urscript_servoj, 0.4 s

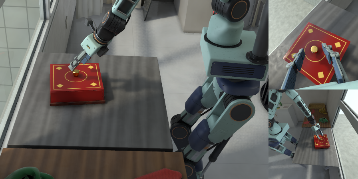R joints -29 40 -10 112 106 -23 123, 593 72 141, 49 -32 -81, -53 -85 1, 58. Torso joints 391. Camera 366 1418 943, 0 -83 -56, -100 -5 7
servoj([-0.5102, 0.7042, -0.1815, 1.9475, 1.8570, -0.4008, 2.1386])
rq_move(147)
set_torso([0.391])

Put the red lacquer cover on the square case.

servoj([-0.4557, 0.5107, -0.0606, 1.9881, 2.0537, -0.5462, 1.8925])
